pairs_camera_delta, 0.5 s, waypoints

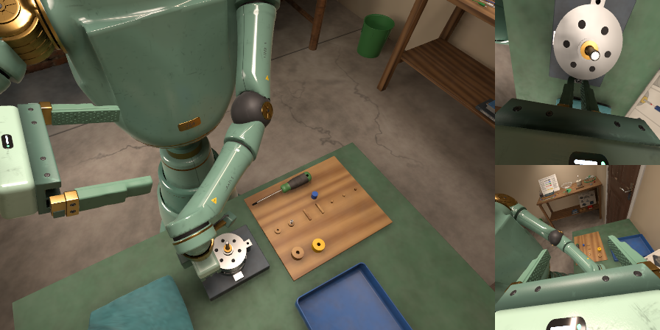R -147 -21 363, 79 -14 60, 49 73 -47, 110. L -100 235 731, 1 56 83, 48 72 -50, 14. Base. Camera 820, 0 -57 -82

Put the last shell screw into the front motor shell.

R: position x=+0 y=+0 z=+0 | L: position x=+1 y=-18 z=-25 rotation rx=-0.1 ry=+0.0 rz=+0.0 | base forward=+0 left=+0 turn_left=+0.0
